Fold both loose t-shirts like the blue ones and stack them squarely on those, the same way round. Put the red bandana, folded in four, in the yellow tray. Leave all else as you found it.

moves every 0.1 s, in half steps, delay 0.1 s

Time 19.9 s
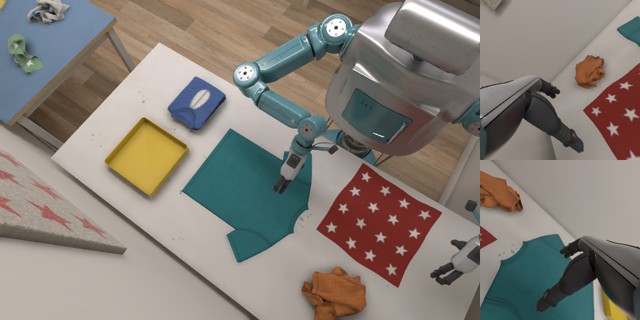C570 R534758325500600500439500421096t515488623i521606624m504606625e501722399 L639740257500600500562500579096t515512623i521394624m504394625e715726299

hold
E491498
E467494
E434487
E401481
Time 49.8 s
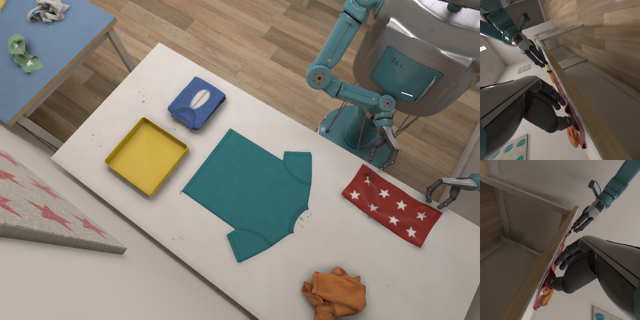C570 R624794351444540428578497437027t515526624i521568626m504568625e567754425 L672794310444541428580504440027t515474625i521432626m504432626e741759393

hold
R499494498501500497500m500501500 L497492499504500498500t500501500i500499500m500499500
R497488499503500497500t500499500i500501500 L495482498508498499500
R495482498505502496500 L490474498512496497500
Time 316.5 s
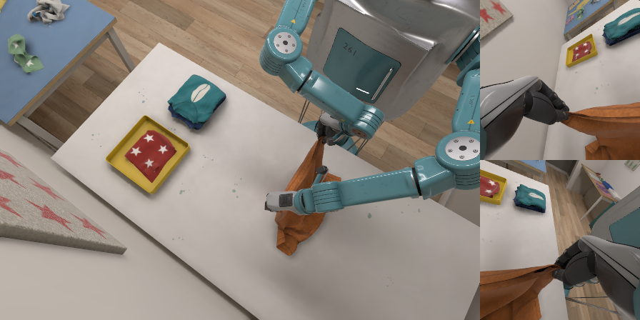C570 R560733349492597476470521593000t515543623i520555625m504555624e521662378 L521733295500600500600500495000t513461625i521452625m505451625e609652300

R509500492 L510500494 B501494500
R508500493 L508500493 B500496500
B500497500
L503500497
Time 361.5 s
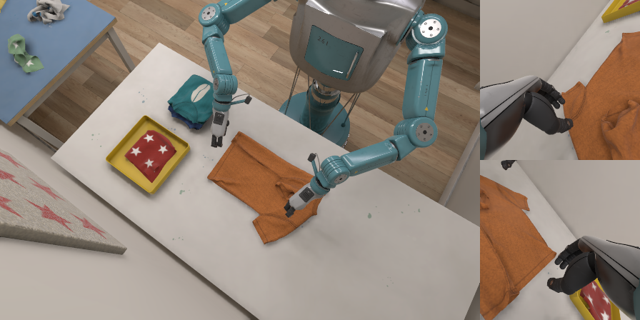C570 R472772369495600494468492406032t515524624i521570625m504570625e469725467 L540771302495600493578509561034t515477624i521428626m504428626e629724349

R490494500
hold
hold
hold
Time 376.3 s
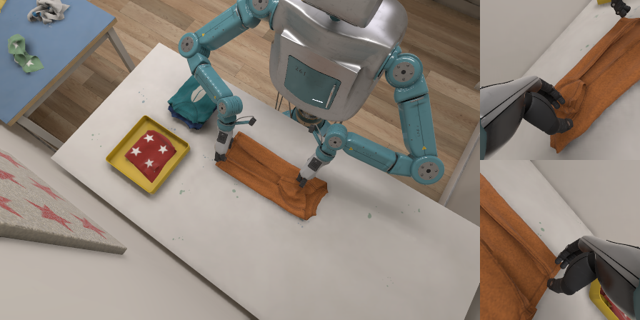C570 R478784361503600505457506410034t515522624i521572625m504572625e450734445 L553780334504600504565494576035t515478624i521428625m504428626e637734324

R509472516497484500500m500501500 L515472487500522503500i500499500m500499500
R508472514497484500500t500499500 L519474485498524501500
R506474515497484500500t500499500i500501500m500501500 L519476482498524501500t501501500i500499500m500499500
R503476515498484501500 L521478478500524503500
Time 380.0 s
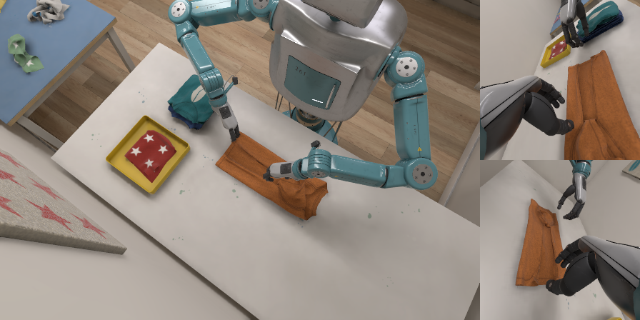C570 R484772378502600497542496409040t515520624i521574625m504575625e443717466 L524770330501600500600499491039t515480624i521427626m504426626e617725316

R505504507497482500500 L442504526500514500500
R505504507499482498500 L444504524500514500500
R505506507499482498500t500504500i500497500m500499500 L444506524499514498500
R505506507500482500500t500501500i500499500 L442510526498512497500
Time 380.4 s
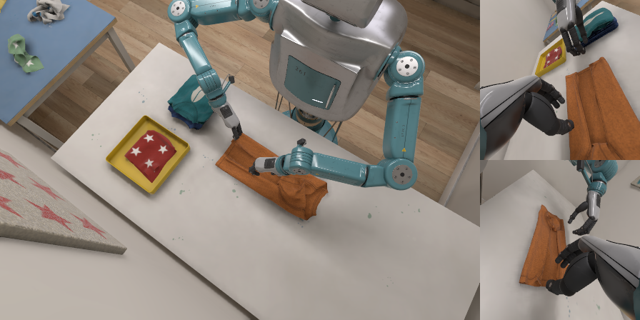C570 R485773379503600496554495416039t515520624i521574625m504574625e443717466 L511771336501600500598499481038t515480624i521427626m504427626e603726318

R506508508499482498500 L442512526498512497500
R506508505499482498500 L443514527498512497500
R506510505499484498500 L445516526499512496500
R508512504499482498500 L445518526500512497500
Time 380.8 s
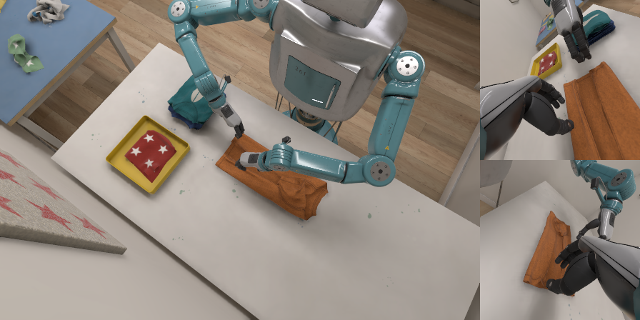C570 R486775380504600495564494424037t515521624i521573625m504573625e443718466 L499773341504600498596496472038t515480624i521427626m504427626e589727322

R507516503498482497500 L443520527499512498500
R507518503498482497500 L445520529498512497500
R507518503499484498500 L448520527498512497500
R508518501499484498500 L452520526498512497500
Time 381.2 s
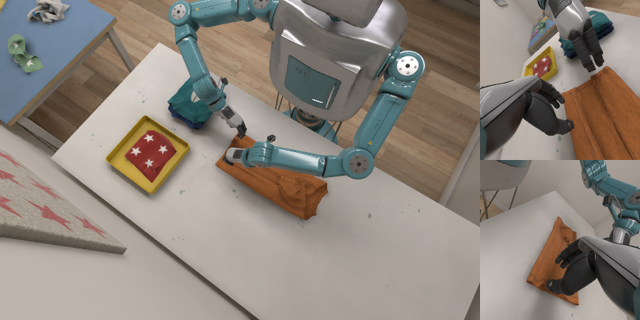C570 R488778381507600494574491433037t515521624i521573625m504573625e444720464 L487778347507600497593493463038t515480624i521427626m504427626e575727329

R507518500499486498500 L457520523499510498500e449492535
R506516501499488498500 L462518522499510498500e454484532
R504514502499490498500 L468514517499508498500e461482527
R506512501499492498500 L473512514499506498500e467488526
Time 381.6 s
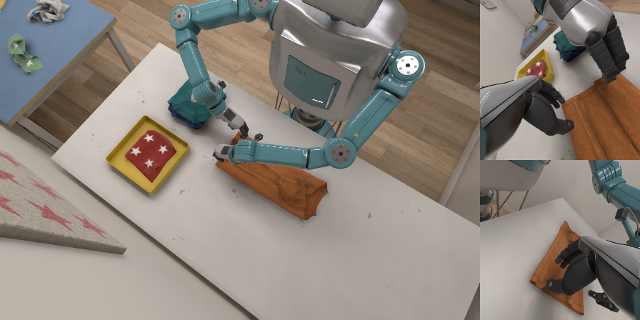C570 R489782381508600494580490440037t515521624i521573625m504573625e444722462 L479782352509600496589490456038t515480624i521427626m504427626e565725337

R504508499498494501500 L478508510
R502506499500494500500 L484508509500504500500
R500502500500496500500 L492504506
hold
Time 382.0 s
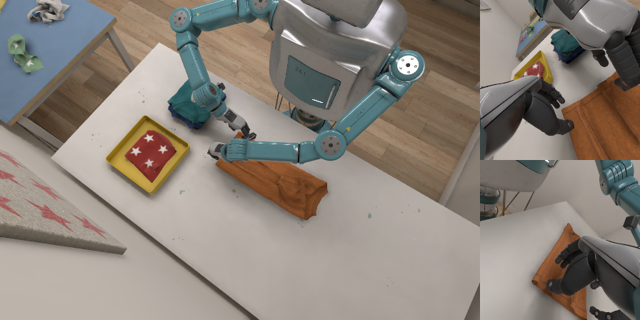C570 R490783381509599494583489445037t515521624i521573625m504573625e444723461 L475784354509599495588490453038t515480624i521427626m504427626e560724341

R500500500
hold
R500502500 L500502500
R498506501 L496506501
R498512501 L492512503
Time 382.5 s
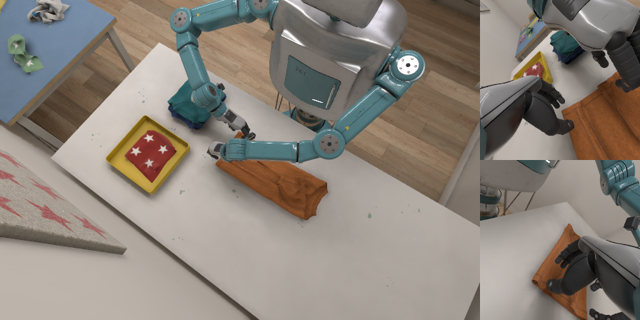C570 R490784381509599494583490445037t515521624i521573625m504573625e444723461 L474784354509599495588490453038t515480624i521427626m504427626e560724341

R497518502 L489518505
R497524502 L488522504
R497524502 L490522502
R498524501 L492524503
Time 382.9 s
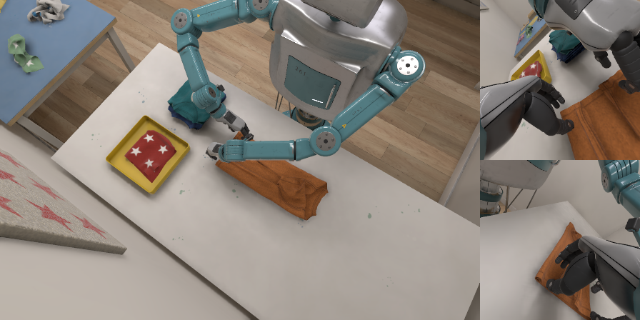C570 R489788382509599494583490445037t515521624i521573625m504573625e445725462 L472788355509599496588490453038t515480624i521427626m504427626e557725345

R500526500 L495526503
R501524502 L498526501
R500520500 L500520500
R500516500 L500516500
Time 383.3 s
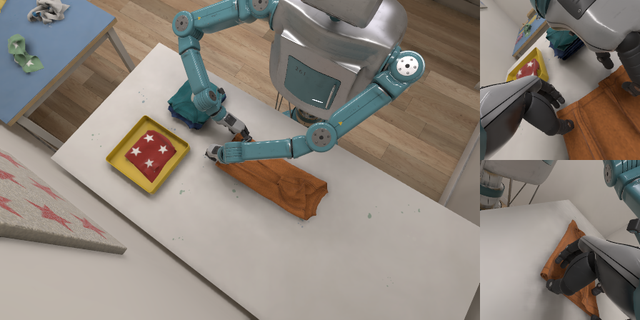C570 R489793382509599494583490445037t515521624i521573625m504573625e446727461 L471793355509599496588490453038t515480624i521427626m504427626e556727349

R500514500 L499514498
R500514500t500502500i500498500m500498500 L500514500t500498500i500502500m500502500
R502508499m500499500 L502508499t500497500i500503500
R503504498t500508499i500495499m500498500 L503506498t501491499i500506499m500503499
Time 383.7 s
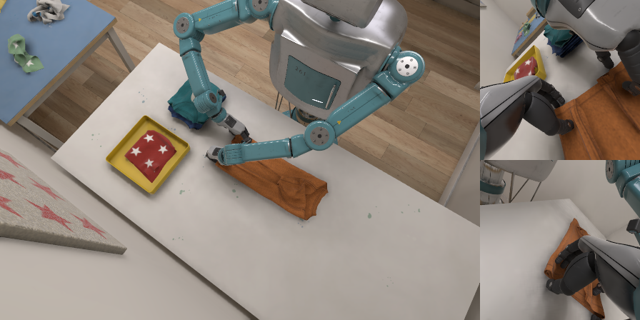C570 R489796382509599494583489445036t515521624i521572625m504572625e446728461 L471796355509600496588490453036t515480624i521428625m504428626e556728350

R505504497t501514497i500491498m500496499 L505504497t501485497i500510498m500505498
Rt501519495i499488497m500494498 L507504495t501486497i500510498m500506498
R503502498t501515496i499490498m500494499 L506502498t501485496i499510498m500507499
R503500498i500493498m500495499 L504500499t501489497i499508498m500506499
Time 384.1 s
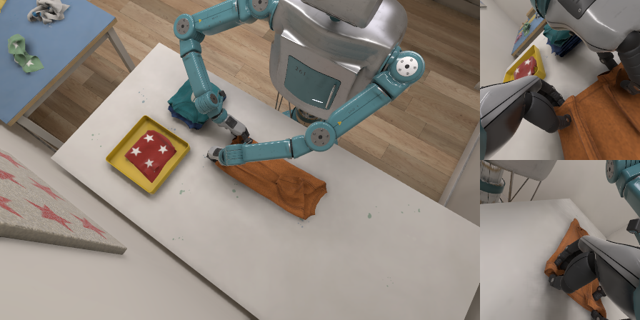C570 R490796381509599494583490445013t516536621i521562623m504567624e446729460 L472796354509599495588490453015t516466622i521438624m504434624e557729349

R505500497t501506499i500495499m500496500e498494494 L503500498t500491497i500506498m500505499
R505500497t501505499i500496499m500496499 L505500497t500494499i500505499m500505500
R503500498i500496499m500496499 L505500497t500494499i500505499
R504500499t500506499i500495499m500496500 L503502498t501493499i500506499m500504500
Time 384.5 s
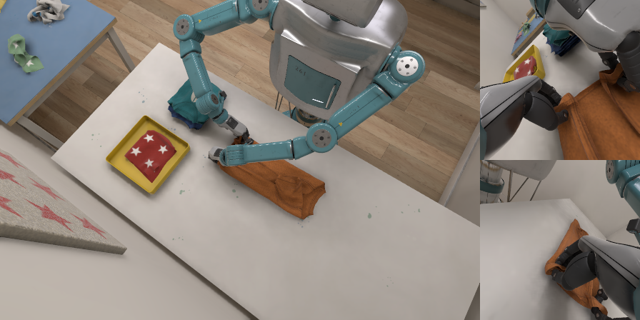C570 R491796380509599494583490445003t516542620i521558622m504562623e446728459 L473796354509599495588490453003t516459621i521442623m504440624e558729348

R503500498i500494499 L503502498t501492498i500508498m500504499
R503500498t501507498m500497500 L506500498t501491497i500509498m501505499
R505500497t501508497i500492498m500496499 Li499510497
R505500497 L505502497t501490497m500505499
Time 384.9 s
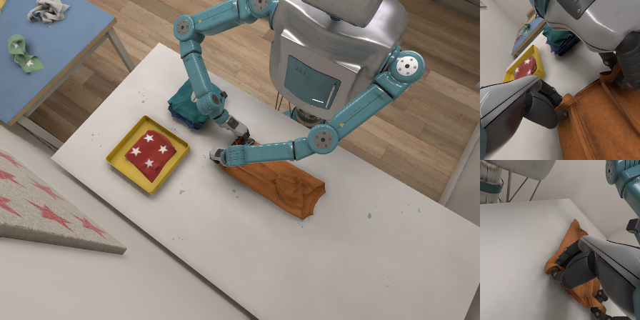C570 R491796380509599494583490445001t516542621i521557623m504559623e446728458 L474796354509599495588490453001t517459622i521443624m504442624e559729347

R503502498t501509497i499492498 L505502497t501489496i499510496
R503502498m501497500
Rt501510497i499491497 L503502498i500511496m500505498
Lt501488496
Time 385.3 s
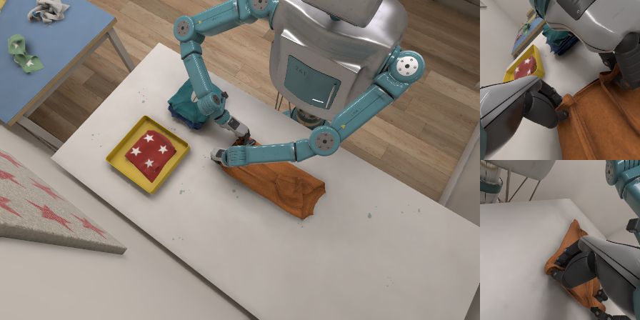C570 R492796380509599494583490445000t516542621i521556624m504557623e446729458 L475796353509599495588490453001t516459622i521443624m504443624e559729346

Rt501511496m500497499
Ri500490497m500496499
Rt501511496 Li499511496m501505498
Rt501512496
Ri499490496m500496498 Lt501487495
R500502500t501513495i499489496 Li499512496
Rm500495498 Lm500506498
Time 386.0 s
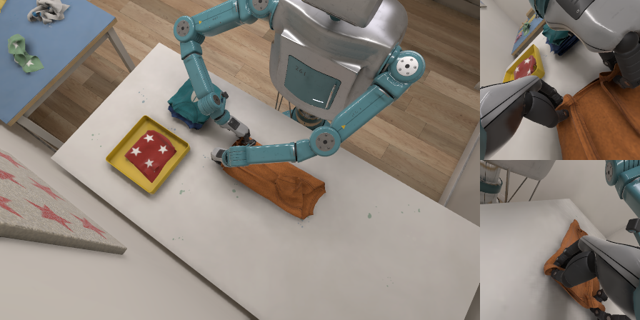C570 R492796380509599494583489445000t516541622i522556625m504556624e446729458 L475796353509599495588490453000t517459622i522444625m504444625e560729346

R502500499 L502500499
R503496498 L503496498
R507490495t501514495 L507490495
R510484493 L510484493t501486494i498512495
R513480491 L513480491
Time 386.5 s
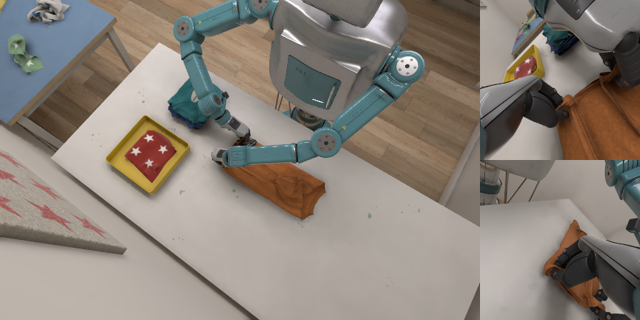C570 R493794379509599494583490445000t516541623i522556625m504556624e446728457 L476794352509599495588490453000t517459623i522444625m504445625e561729343

R516476489i498488495m500495498 L515476490500502500500
R518472487t501514494 L516472489
R520470486 L520468486501502502500
R523468484 L523468484e526484465
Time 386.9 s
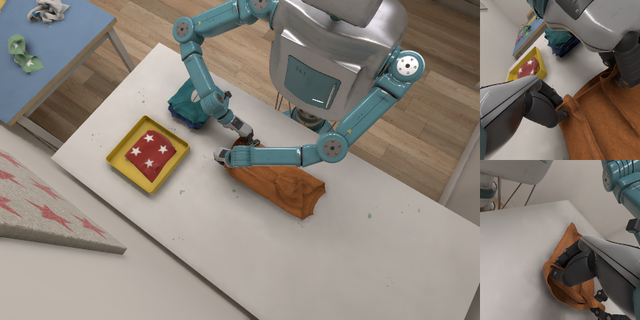C570 R497789377509599494583490445000t516542623i520556625m504555624e446727454 L479789350509599495587490452000t516459623i520444625m504445625e566728337

R525466483 L525466483e526482465
R525466483 L525466483500502500500
R526468482 L526468482
R528468481 L526468482501502502500
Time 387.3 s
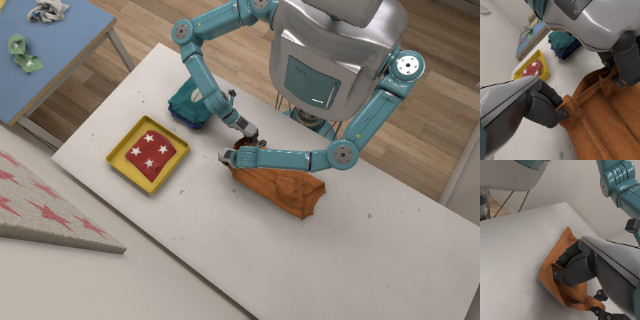C570 R502782373509599494583490445000t516542623i520556625m504555624e446727450 L484782347508600495587491451000t516459623i520444625m504445625e572724330

R526468482 L526468482
R529468482 L528468481502502499500
R528468481 L528468481
R530466479 L530466479500502500500
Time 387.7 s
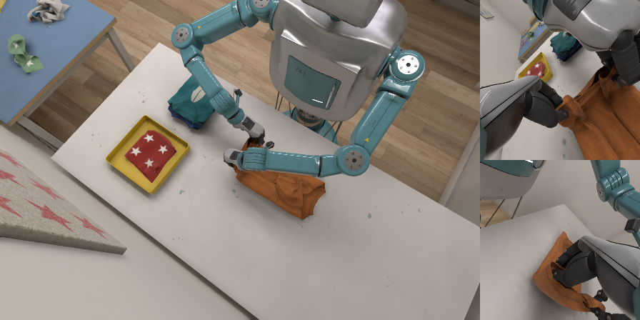C570 R508775369509599494583490445000t516542623i520556625m504555624e446726443 L490775343507600496586491450000t516459623i520444625m504445625e578722325

R530464479 L530466479501502502500
R531466481 L531466478
R532468480e505486462 L531468478500502500500
R532470480 L530470477
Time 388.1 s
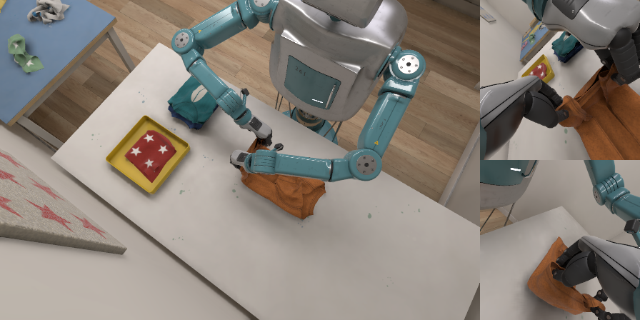C570 R514768365509599494583490445000t516542623i520556625m504555624e447724436 L497768338506600496586492449000t516459622i520444625m504445625e585719321

R531474478 L531474478502502499500
R531478478 L531478478
R533482477 L533484477500502500500
R534488479 L533490477500502500500
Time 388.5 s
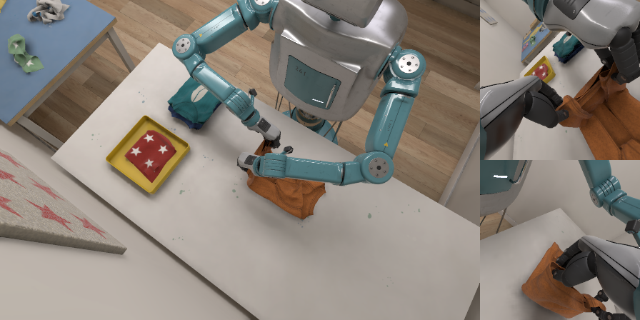C570 R521763360509599494583490445000t516542623i520556625m504555624e450723427 L503763334506600496585493448000t516459622i520444625m504445625e591718318

R536496478 L533496477501502502500
R534504476 L534502476e534496489
R534508476 L536508475500502500500
R536510475 L536512475
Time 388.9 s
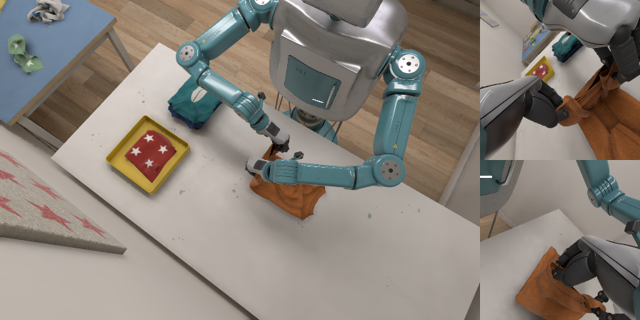C570 R528762355509599494583490445000t516542623i520556625m504555624e454724420 L511762328505600496585493447000t516459622i520444625m504445625e599717316

R539514475 L536514475502502499500
R538518474 L538516474503502500500
R536518475 L538518474501504502500
R534518476 L537520476
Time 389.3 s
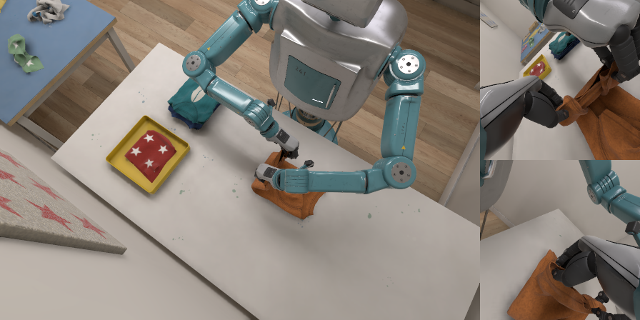C570 R537765350509599495583490445000t516542623i520556625m504555624e460727412 L519765323505600497584494446000t516459622i520444625m504445625e606719315

R534518476 L534520476500502500500
R533522477 L533522477
R532524480 L531524478
R530526479 L531524478
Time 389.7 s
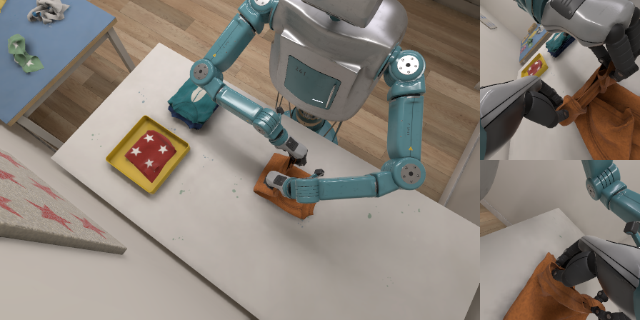C570 R544770345509599495583490445000t516542623i520556625m504555624e467729407 L526770318504600497583495444000t516459622i520444625m504445625e613721315

R530526479 L530528479
R528528481 L528530481
R527530483 L526530482
R525530483e524508486 L525528483
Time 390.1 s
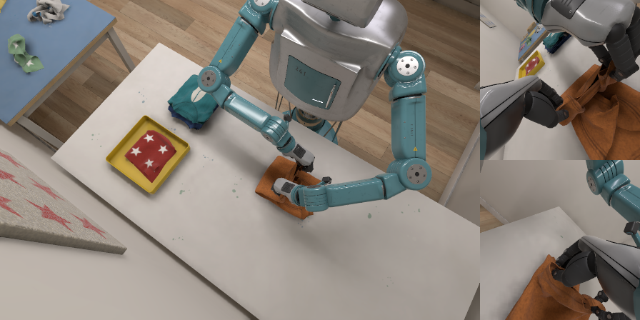C570 R550776341509599495583490445000t516542623i520556625m504555624e473732403 L532776314504600497583495444000t516459622i520444625m504445625e618723316

R523526484 L521526485
R520522486 L520524486
R516522489 L518522487
R513520491 L516520491
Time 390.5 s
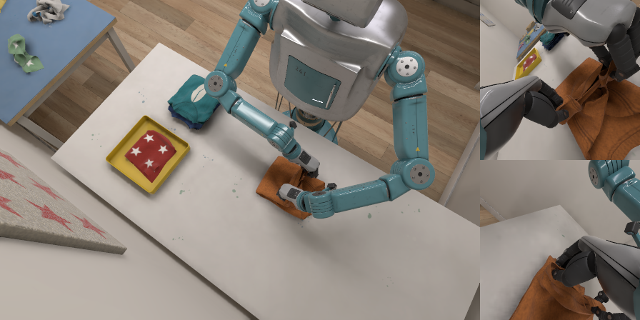C570 R555781338509599494583490445000t516542623i520556625m504555624e478734401 L537781311504600497583495444000t516459622i520444625m504445625e620725317

R511516492 L511516492
R510512493 L510512493
R508510494 L508510494
R505508497 L505508497e503496498
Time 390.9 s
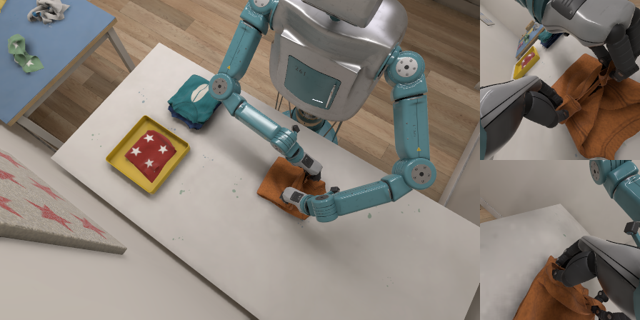C570 R557784336509599494583490445000t516542623i520556625m504555624e480735400 L539784309504600497583495444000t516459622i520444625m504445625e622726317

hold
hold
hold
L500500500
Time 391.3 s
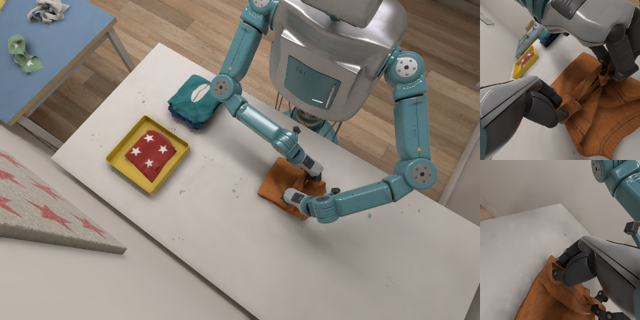C570 R557785336509599494583490445000t516542623i520556625m504555624e481736400 L540785309505600497583495444000t516459622i520444625m504445625e622726317

R502502499 L502502499
R505504497 L505504497
R509506496 L508506494
R513510494 L511508492
R515512490 L511510492
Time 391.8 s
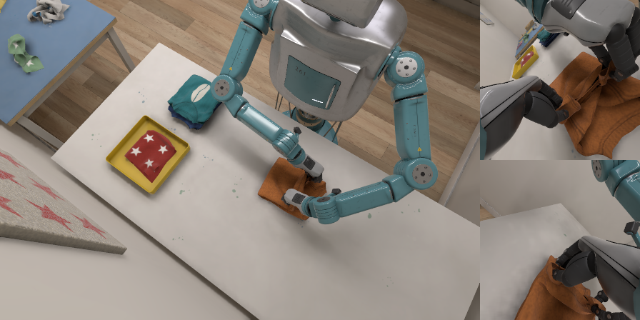C570 R559786335509599494583490445000t516542623i520556625m504555624e482736399 L541786308505600497583495444000t516459622i520444625m504445625e623726317

R516512489 L513512491
R515510490 L513512491
R514510492 L513510491
R514510492 L511510492
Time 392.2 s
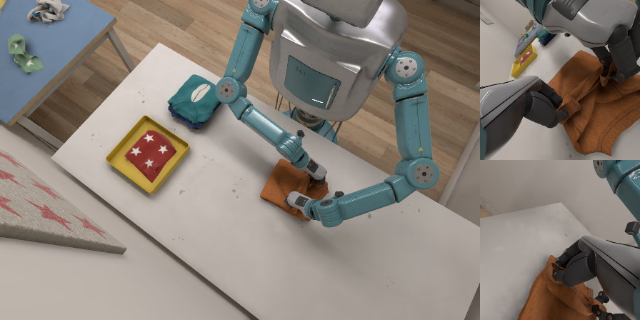C570 R562788333509599494583490445000t516542623i520556625m504555624e486737397 L544788306505600497583495444000t516459622i520444625m504445625e624727318

R511508492 L510508493
R508506494t501513495i500489496 L508506494t501487496i500511496
R505504497t501506498i500494498m500499500 L507502495t500494498i500506498m500502499
R505500497t500495501i501502500m500504501 L505502497t499504501i501498500m500496500
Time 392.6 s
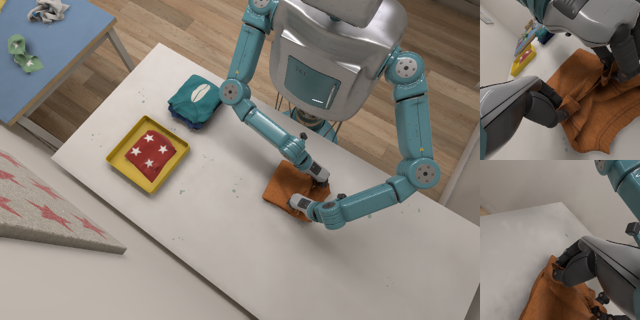C570 R564790331509599494583490445000t516542623i521556625m504555624e489738397 L546790305504600497583495444000t516459623i520444625m504445625e625727318

R505500497t499491502i500505501m500505501 L505500497t499508501i501496500m500495500
R505500497t499490501i500506500m500506500 L505500497t499509501i501494500m500494500
R505500497t500491501i500506500m500505500 L505500497t499509501i500494500m500495500
R505500497t500495500 L505500497i500495500m500496500
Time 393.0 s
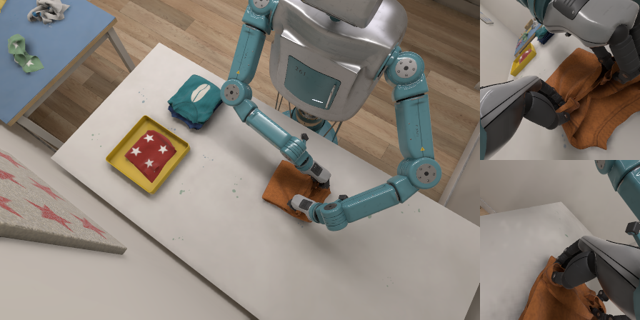C570 R565790331509599494583490445013t515533624i521561625m504561625e490738396 L547790304504600497583495444013t515467624i521439625m504439625e626727318

R505500497t500496500i500504500m500504500 L505500497m500497500
R505500497t500496500i500504500m500504500 L505500497t500504500i500496500m500496500
R505500497m500504500 L505500497
R505500497t500496500i500504500m500504500 L505500497t501504500i500496500m500496500
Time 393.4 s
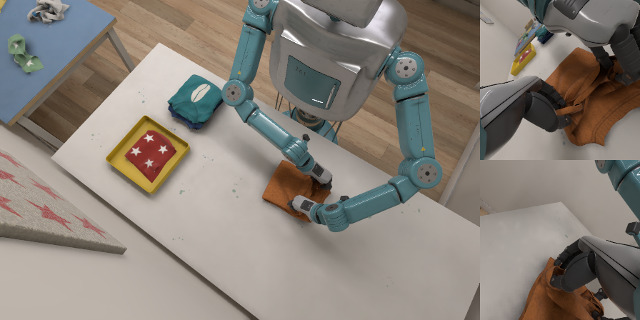C570 R566790330509599494583490445023t515528624i521566625m504566625e491738395 L548790303504600497583495444023t515473624i521434625m504434625e626727318

R505500497t500496500m500504500 L506500498i500497500m500497500
R505500497t500496500i500504500m500504500 L506500498t500504500i500495500m500495500
R505500497t500496500i500503500m500503500 L505500497
R505500497t501496500i500504500m500504500 Lt500505500i500496500m500496500
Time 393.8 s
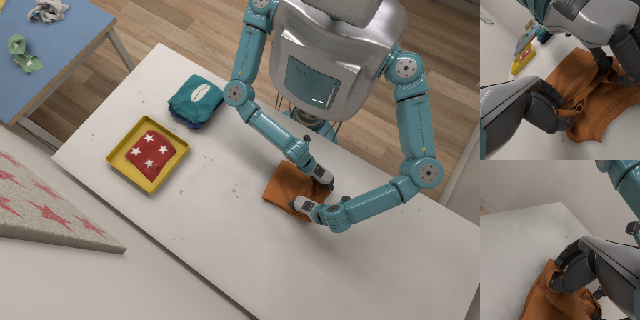C570 R567790329509599494583490445032t515524624i521570625m504571625e493737395 L549790303504600497583495444032t515477624i521429625m504429625e627727318

R505500497t501496500i500504500 L505500497i500497500m500497500
R505498497m500503500 L505498497t500503500i500497500m500497500
R507492495t500498500 L505494497
R508484494t500497500i500502500m500502500 L505486497t500502500i500498500m500498500
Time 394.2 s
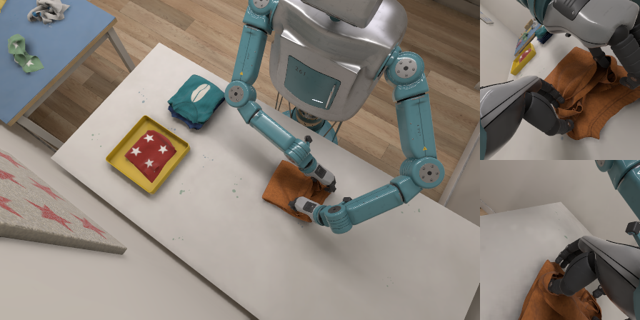C570 R568790329509599494583490445040t515520624i521574625m504574625e494737394 L550790302505600497583495444040t515481624i521425625m504425625e628726318

R508478494 L507478495t500502500
R508474494t500497500i500503500m500503500 L507474495t500503500i500498500m500498500
R505474497 L505472497
R502474499t500497500i500503500m500503500 L503472498t500503500i500497500m500497500
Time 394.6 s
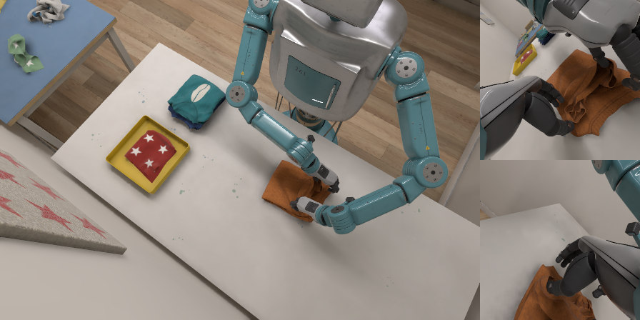C570 R570785327509599494583490445045t515517624i521577625m504577625e494735393 L551785301504600497583495444044t515483624i521423625m504423625e630724318

R498472501 L500472500
R495472503t500497500i500503500m500503500 L498474501t500503500i500497500m500497500
R493472505e485482496 L497474502
R492476506t500498500i500502500e483480497 L497474502t500502500i500498500m500498500
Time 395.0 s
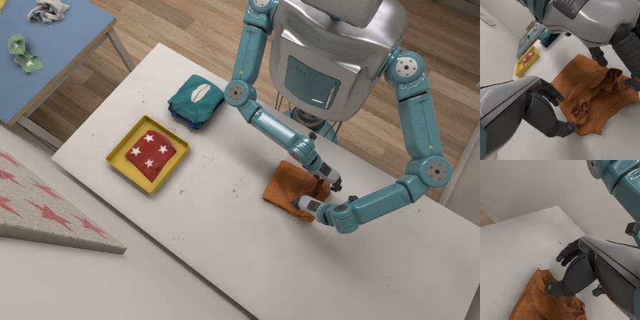C570 R570779328509599494583489445051t515514624i521580625m504580625e492732392 L551779301505600497583495444050t515486624i521420625m504420625e630722317

R493480505e485482496 L496480501
R495488503e489486498 L498488501
L498494501
R498498501
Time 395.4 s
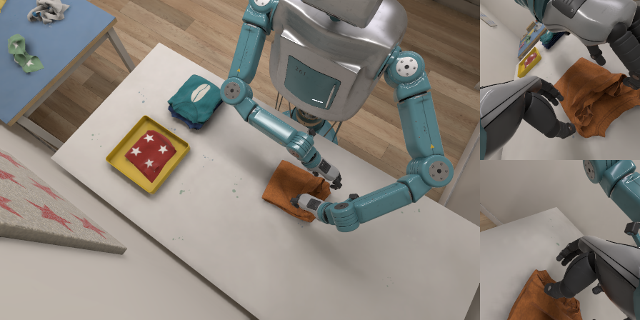C570 R568776329509599494583490445053t515513624i521581625m504581625e490729391 L550775302505600497583495444053t515487624i521419625m504419625e630721317

hold
hold
hold
R497500502 L497500502 B500502500
R493500505 L492500506 B500504500
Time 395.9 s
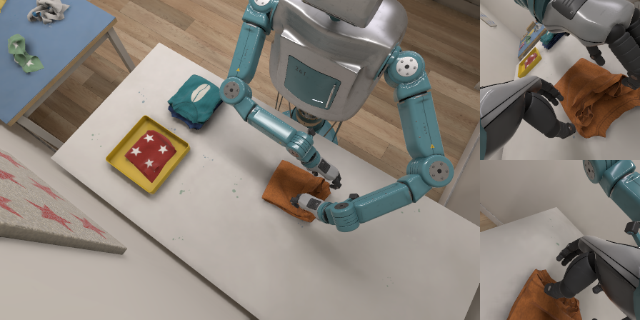C570 R568775329509599494583490445053t515513624i521581625m504581625e490729391 L550775302505600497583495444053t515487624i521419625m504419625e630721316

R490500507 L490500507 B500506500
R488500511 L488500511 B500508500
R485500513 L483500514 B500510500
R481502515 L481500515 B501512500
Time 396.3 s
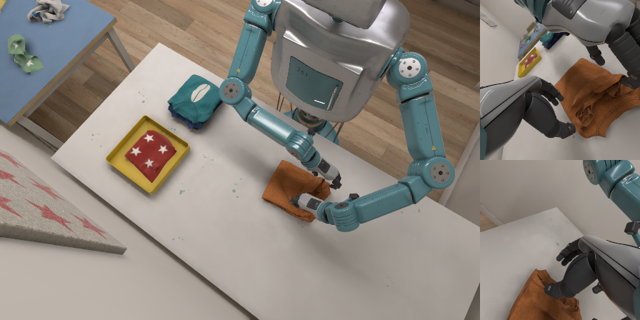C570 R568775329509599494583489445053t515513624i521581625m504581625e489729391 L550775302505600497583495444053t515487624i521419625m504419625e631721314

R480500517 L480500514e488496496 B501513500
R477500516 L477502516 B501514501
R475500517 L475500520 B501515501
R475500520 L476500522 B501516500
